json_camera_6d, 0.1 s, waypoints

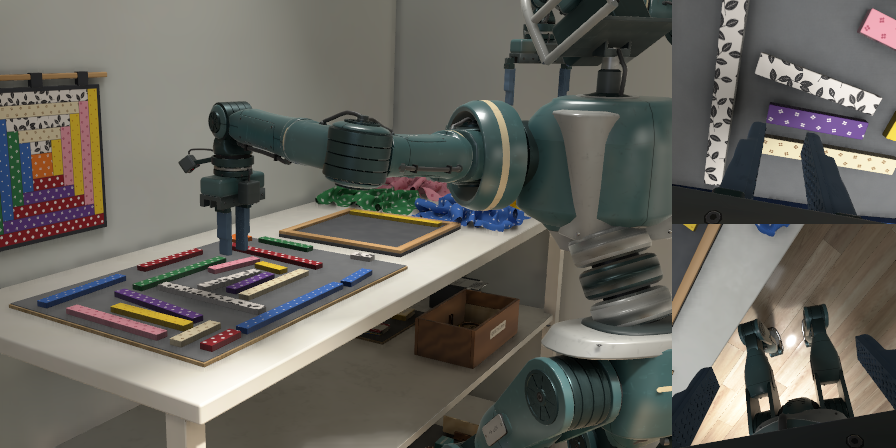R 415 -259 1627, -1 97 22, 97 -5 26, 110. L -171 36 1315, -2 97 23, 56 -18 81, 30. Base. Camera 419, 1 -97 -22
{"right": {"position": [0.415, -0.259, 1.627], "rotation": [-0.259, -0.219, 0.941, 0.966, -0.046, 0.255], "gripper": 0.110}, "left": {"position": [-0.171, 0.036, 1.315], "rotation": [-0.828, -0.148, 0.541, 0.561, -0.184, 0.807], "gripper": 0.030}, "base": [0.000, 0.000, 0.000]}

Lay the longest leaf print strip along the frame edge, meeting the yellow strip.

{"right": {"position": [0.415, -0.259, 1.627], "rotation": [-0.259, -0.219, 0.941, 0.966, -0.047, 0.255], "gripper": 0.110}, "left": {"position": [-0.200, 0.048, 1.263], "rotation": [-0.838, -0.125, 0.530, 0.545, -0.187, 0.817], "gripper": 0.030}, "base": [0.000, 0.000, -0.001]}
